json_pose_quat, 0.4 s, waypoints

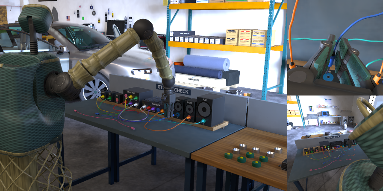R 700 -526 75, 3 -1 -100, 31 95 0, 11. Camera -1292 -1556 711, 83 51 -22, 53 -85 1
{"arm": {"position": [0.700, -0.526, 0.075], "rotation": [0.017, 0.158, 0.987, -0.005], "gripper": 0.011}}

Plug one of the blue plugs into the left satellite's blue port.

{"arm": {"position": [0.710, -0.542, 0.064], "rotation": [0.022, 0.096, 0.995, -0.002], "gripper": 0.000}}
